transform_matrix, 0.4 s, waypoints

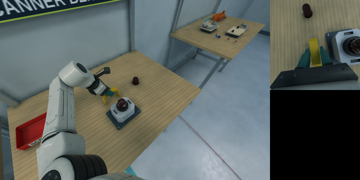R 902 126 931, 12 -46 -88, -97 -25 0, 35. Base. Head -26 51. Camera 511 161 1394, 57 -28 -78, -45 -90 0
matrix: 0.221 -0.968 0.121 0.902 -0.851 -0.252 -0.461 0.126 0.477 -0.001 -0.879 0.931; gripper: 0.035
base: 0.000 0.000 0.000
head: -0.462 0.887

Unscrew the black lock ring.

matrix: 0.221 -0.968 0.121 0.902 -0.851 -0.252 -0.461 0.128 0.477 -0.001 -0.879 0.939; gripper: 0.074
head: -0.463 0.886
